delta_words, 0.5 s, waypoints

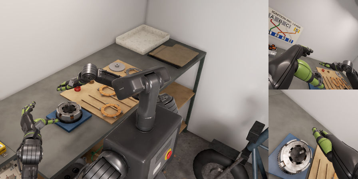R -234 985 1273, 0 100 0, -80 0 60, 26, tips 59 103 74, 26 140 100, 4 147 108, -17 139 103, -41 116 92. L -283 803 928, 39 24 89, 87 24 -44, 96, tips 15 12 123, 21 -106 124, 4 -106 125, -13 -107 122, -28 -104 102. Base. Camera 1107, 5 58 81, 100 -9 0

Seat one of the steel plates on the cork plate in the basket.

R right 0 close 26t464443508i491413526m502397467r507400466l518423472 L near 1 tipaway 0 B500500500
